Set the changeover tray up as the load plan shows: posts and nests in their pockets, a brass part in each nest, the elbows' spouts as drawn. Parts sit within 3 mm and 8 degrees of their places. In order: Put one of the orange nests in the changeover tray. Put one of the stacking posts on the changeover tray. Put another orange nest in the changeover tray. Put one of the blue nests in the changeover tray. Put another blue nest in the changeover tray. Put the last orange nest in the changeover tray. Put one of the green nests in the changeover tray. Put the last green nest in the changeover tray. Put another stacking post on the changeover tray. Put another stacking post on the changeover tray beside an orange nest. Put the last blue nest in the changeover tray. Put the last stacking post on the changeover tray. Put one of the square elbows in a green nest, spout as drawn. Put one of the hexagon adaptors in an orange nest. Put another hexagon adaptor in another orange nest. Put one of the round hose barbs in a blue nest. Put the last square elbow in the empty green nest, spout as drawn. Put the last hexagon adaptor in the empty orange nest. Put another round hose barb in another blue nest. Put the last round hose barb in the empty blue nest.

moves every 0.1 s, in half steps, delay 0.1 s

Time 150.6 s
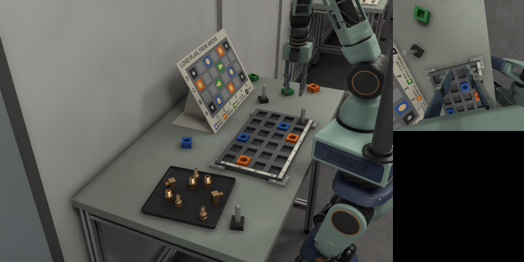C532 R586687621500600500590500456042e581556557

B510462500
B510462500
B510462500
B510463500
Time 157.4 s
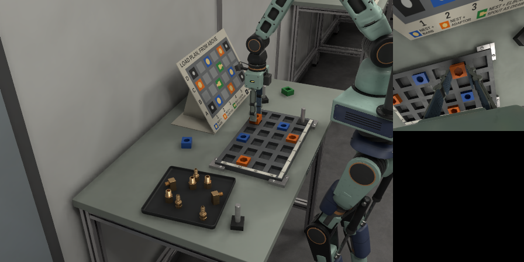C532 R548703604500600500544500590041e591561584

R501500503
R504502506
R504506506
R503508503
R501508503
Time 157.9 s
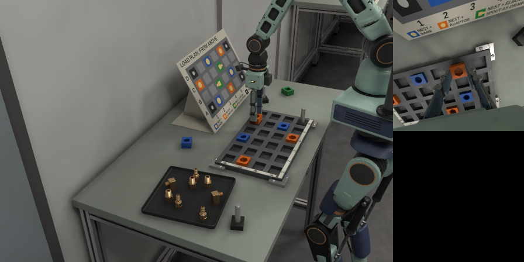C532 R548704605500600500544500590041e591561584

R500510500
R500510500
R500510500
R500510500
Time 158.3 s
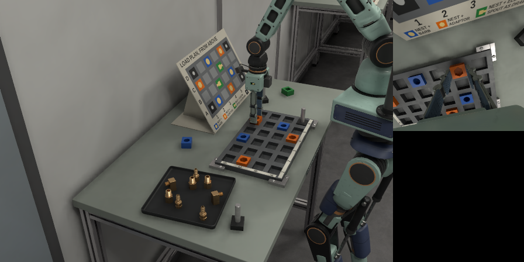C532 R548706605500600500544500590041e590562585

R500510500
R500508500
hold
hold
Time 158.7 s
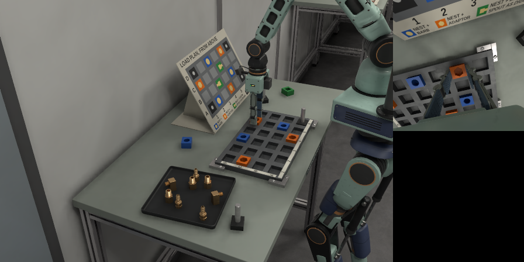C532 R548708605500600500544500590041e588564585

R500500500
hold
hold
hold
R500500500500500500510
R500500500500500500507
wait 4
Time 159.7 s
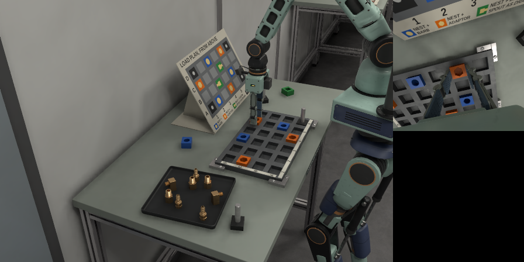C532 R548708605500600500544500590044e588563585

hold
hold
R500496500
R501482503
R504464517
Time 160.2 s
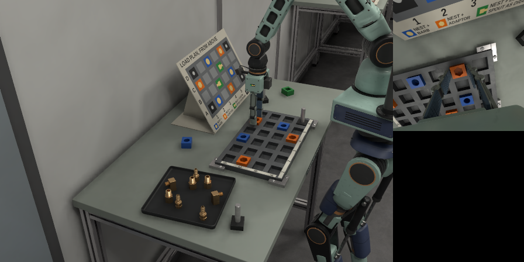C532 R548707605500600500544500590048e589563585

R509446545500502500500
R514440575498506499500
R518450598498508499500
R518464614500508500500
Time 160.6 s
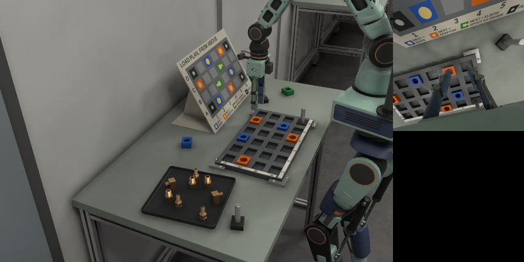C532 R551695617500600500546500589048e596558588

R520474619501510498500
R519478621501512498500
R518482622500512500500
R516486624500512500500
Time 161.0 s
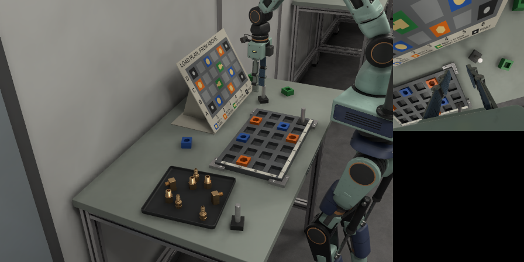C532 R555689643500600500553500585048e598558599

R514492623502514501500
R510494621502514501500e482534553
R509496625502514501500
R506502626502512501500
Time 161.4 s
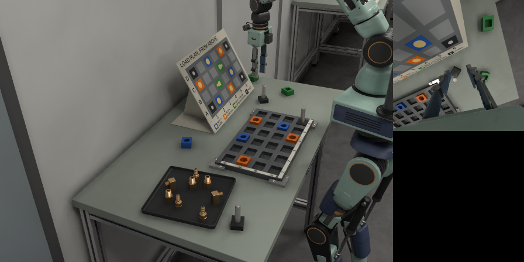C532 R557687671500600499562500579048e596564611

R503508627502512501500
R498516620502512501500
R491530615502510501500
R490546598502508501500
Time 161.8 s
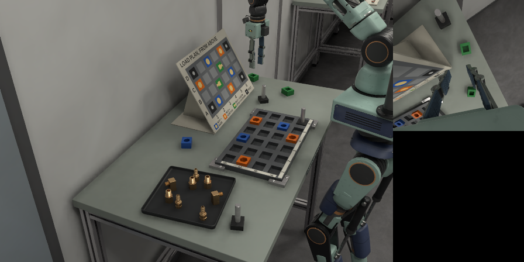C532 R557689698500600499569500573048e592578628

R490560565
R492562534
R495546511
R499526502
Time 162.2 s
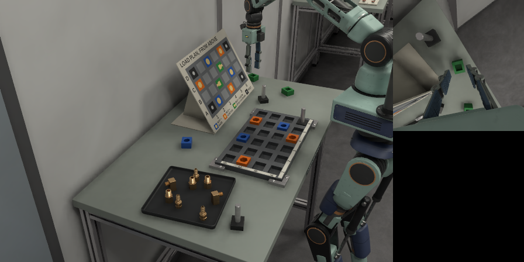C532 R556701711501600499571500571048e590594640

R499512497
hold
hold
hold
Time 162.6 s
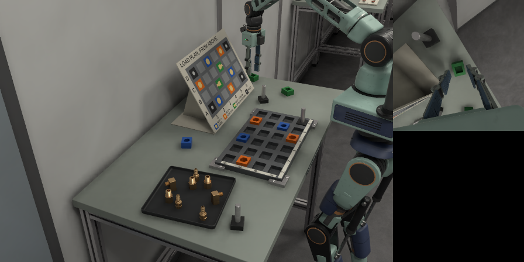C532 R555703710500600500571500571048e590596641

hold
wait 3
R500512500500502500500
R502522501500504500500
R502524501
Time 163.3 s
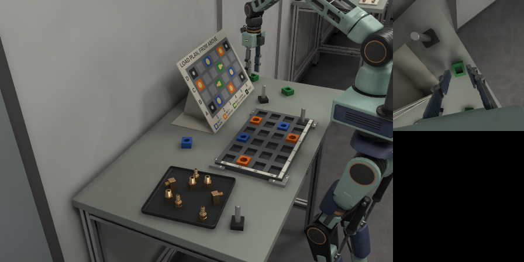C532 R555705710500600500571500570048e590596641

R500516500500500500476
R500508500
hold
hold
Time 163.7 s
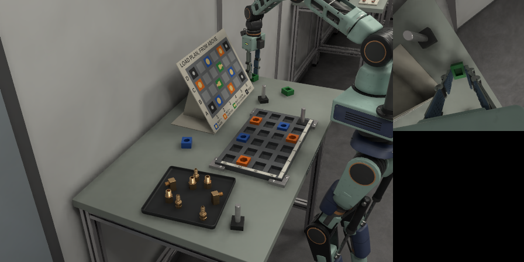C532 R555708711500600500572500570035e589598642

R501498498
R501484498
R500466494500502500500
R505442467500504500500
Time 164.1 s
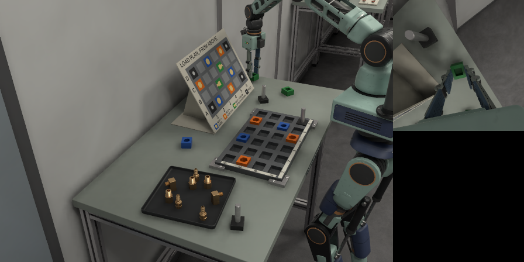C532 R556706710500600500572500570035e589597641

R509428437500508500500
R512428408501514498500e503408421
R514442389499518497500e505414411
R511456381497522497500
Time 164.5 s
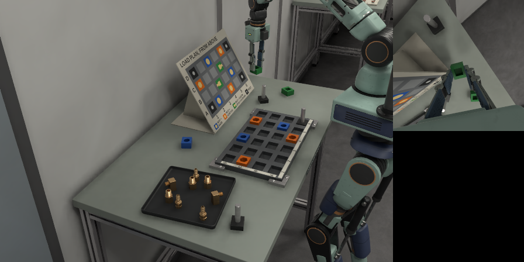C532 R558692695499600501577500564035e591580629

R508462376496526498500
R506470372498530499500
R501478373499534497500
R497486371499538497500
